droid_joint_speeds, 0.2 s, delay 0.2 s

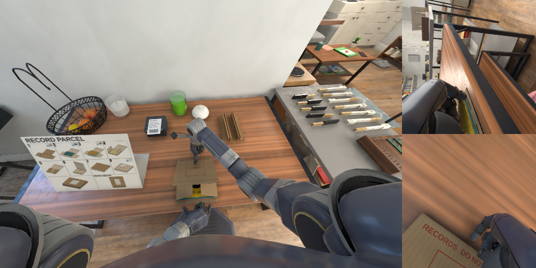R joints -7 29 -33 72 16 -97 39, 408 -3 34, -60 1 -80, 80 -2 -60, 43, tips 15 7 119, 15 86 120, 6 43 74, -10 40 66, -22 39 59. L joints -20 -53 -23 111 10 -9 -89, 174 1 27, 67 -2 -74, 2 100 -1, 71, tips 15 13 123, 15 -103 124, 6 -44 74, -10 -40 67, -21 -39 60. Torso joints 585. Base. Camera 103 -6 711, 57 -5 -82, -9 -100 0

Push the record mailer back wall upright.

[-0.01, 0.01, 0.01, -0.02, 0.02, -0.01, 0.00, 0.55, 0.000, 0.000, 0.000, 0.000, 0.000, 0.000, 0.000, 0.000, 0.000, 0.000, 0.000, 0.000, 0.000, 0.000, 0.000, -0.03, 0.01, 0.00, -0.14, -0.05, 0.27, -0.04, 0.26, 0.000, 0.000, 0.000, 0.000, 0.000, 0.000, 0.000, 0.000, 0.000, 0.000, 0.000, 0.000, 0.000, 0.000, 0.000, 0.000, 0.000, 0.000, 0.00]
